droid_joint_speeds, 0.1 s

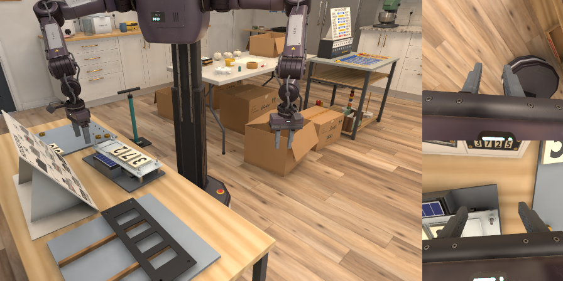R joints 76 49 -114 90 -55 -9 -20, 446 -276 107, 0 0 -100, -51 -86 0, 83. L joints 82 79 -124 85 -48 2 -67, 360 517 116, 0 0 -100, 26 -97 0, 34. Torso joints 852. Base. Camera 1335 485 618, -86 -22 -46, -24 97 -1

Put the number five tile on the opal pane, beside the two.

[0.18, 0.17, -0.32, -0.22, 0.20, 0.28, -1.84, 0.25, 0.00, 0.00, 0.00, 0.00, 0.00, 0.00, 0.00, 0.69, 0.000, 0.000, 0.000, 0.00]
